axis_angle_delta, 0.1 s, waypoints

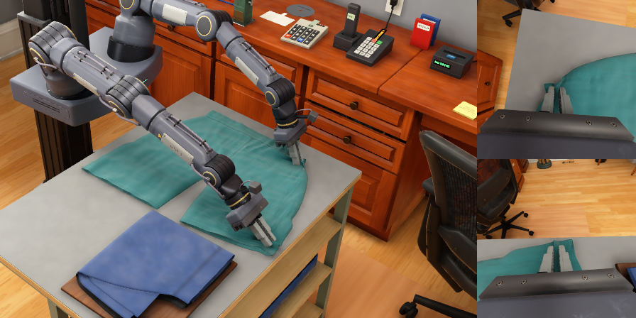R 853 -295 18, 75 -3 -67, -4 -100 0, 10. L 763 51 18, 38 0 -93, -3 -100 -1, 10. Base. Camera 1320 -1353 1189, -37 69 -62, 86 51 6

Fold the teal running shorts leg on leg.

right position: -0.1 0.4 -0.5; rotation: 0.64 0.57 0.52 0.3; gripper: 0.5
left position: -0.1 -0.3 -0.4; rotation: -0.86 -0.12 -0.50 0.4; gripper: 0.5
base: 0.0 0.0 0.1
